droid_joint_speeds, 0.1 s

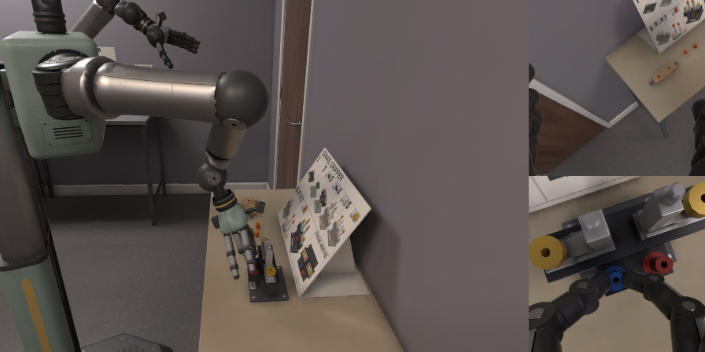R joints 97 48 -134 127 -72 -42 -62, 421 -345 88, 33 -34 -88, -61 -79 7, 7, tips 0 -14 144, 23 90 139, 0 11 146, -23 90 139. L joints -36 83 84 131 -70 27 164, 449 308 527, 61 -56 -57, -79 -48 -38, 126, tips 0 76 145, 23 -74 147, 0 -74 147, -23 -74 147. Torso joints 865. Camera 76 -1025 657, 44 80 -41, 88 -47 3

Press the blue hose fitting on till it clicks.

[0.00, 0.00, 0.00, 0.00, 0.00, 0.00, 0.00, 1.00, 0.000, 0.000, 0.000, 0.000, 0.000, 0.000, 0.000, 0.000, 0.000, 0.000, 0.000, 0.000, 0.00, 0.00, 0.00, 0.00, 0.00, 0.00, 0.00, 0.00, 0.000, 0.000, 0.000, 0.000, 0.000, 0.000, 0.000, 0.000, 0.000, 0.000, 0.000, 0.000, 0.000]
